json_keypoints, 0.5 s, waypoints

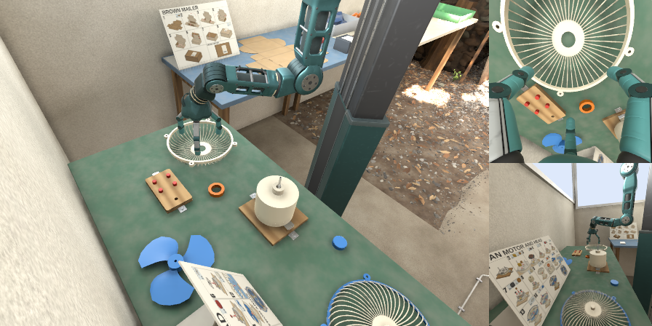R 385 51 901, 0 1 -100, -91 41 0, 127, tips 0 -72 153, 62 36 152, -62 36 152. Base. Camera 222 761 1479, 0 -72 -69, -100 -5 5
{"arm": {"points": [384.9, 49.8, 1021.2, 452.2, 20.9, 900.9, 317.8, 80.6, 901.4], "thumb": [0.0, -71.9, 152.6], "index": [62.2, 35.9, 152.4], "middle": [-62.1, 35.9, 152.4]}, "base": [0.0, 0.0, 0.000]}

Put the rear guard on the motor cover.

{"arm": {"points": [456.2, -75.5, 979.5, 510.4, -125.8, 859.6, 403.3, -24.4, 859.4], "thumb": [0.0, -72.0, 152.5], "index": [62.6, 35.9, 152.3], "middle": [-62.6, 35.9, 152.3]}, "base": [-0.1, 0.0, 0.001]}
